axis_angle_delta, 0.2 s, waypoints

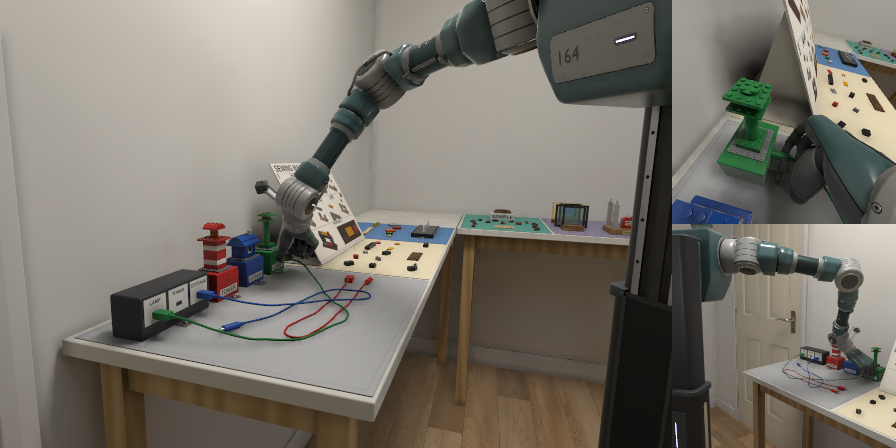R 367 -602 26, 33 -27 -91, -65 -76 -1, 0, tips 16 36 106, 19 56 108, 6 45 63, -10 43 56, -22 42 51. Base. Camera 524 428 281, -27 -95 -15, -96 27 1

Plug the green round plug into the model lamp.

position: 0.7 -0.6 0.2; rotation: -0.13 -0.17 -0.98 0.5; thumb: 0.5 2.4 -1.5; index: 0.5 -2.2 -1.7; middle: 0.0 0.0 0.0; ring: 0.0 0.0 0.0; little: 0.0 0.0 0.0
base: 0.0 0.0 0.0
